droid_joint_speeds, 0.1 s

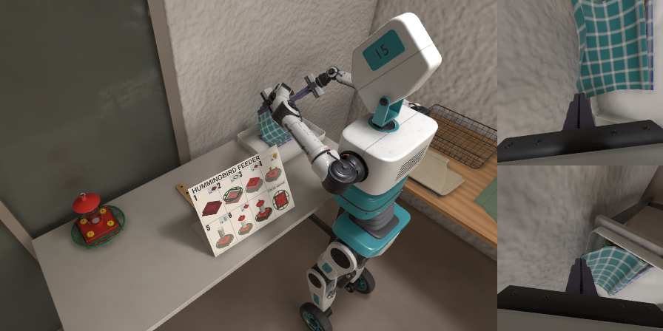R joints 72 42 -67 52 -71 54 -105, 721 -270 147, 52 55 -65, -78 1 -62, 2. L joints 103 -7 -123 48 -90 49 -29, 724 -27 167, 62 -6 -78, -78 1 -62, 2. Torso joints 400. Base. Camera -314 923 1120, 56 -46 -69, -64 -77 0

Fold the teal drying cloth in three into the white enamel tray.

[0.01, -0.04, 0.00, -0.07, -0.01, 0.00, -0.07, 1.00, -0.01, -0.01, -0.03, -0.01, -0.03, -0.03, 0.04, 1.00, 0.000, 0.000, 0.000, 0.00]
